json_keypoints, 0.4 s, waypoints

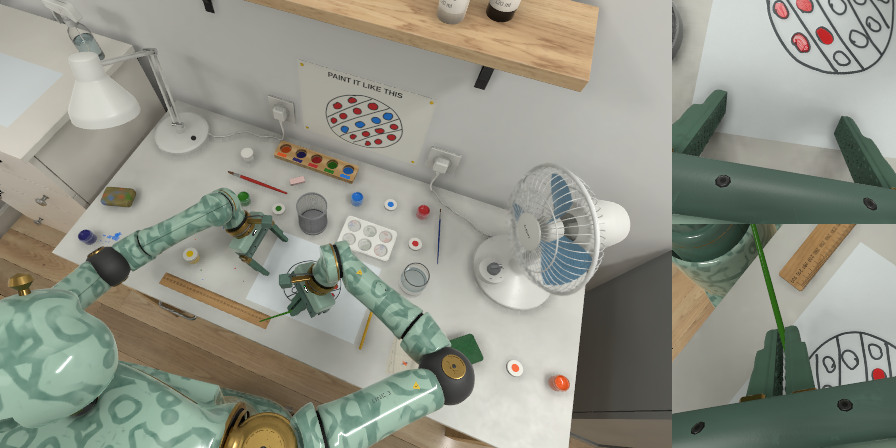R 397 -185 806, -35 41 -84, 75 66 0, 5. L 536 -87 766, -11 -54 -84, -98 20 0, 96. Base. Camera 192 -323 1700, 45 9 -89, 22 -98 1
{"right": {"points": [439.4, -235.1, 906.8, 387.6, -193.6, 806.1, 406.2, -177.4, 806.2]}, "left": {"points": [548.9, -22.9, 866.7, 478.8, -75.4, 766.2, 592.3, -98.9, 766.2]}, "base": [0.0, 0.0, 0.000]}

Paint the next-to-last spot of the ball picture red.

{"right": {"points": [432.4, -216.5, 910.7, 382.0, -173.6, 810.1, 397.4, -160.1, 810.2]}, "left": {"points": [549.4, -23.0, 861.7, 479.2, -74.6, 760.9, 592.8, -98.1, 760.5]}, "base": [-0.1, -0.1, 0.000]}
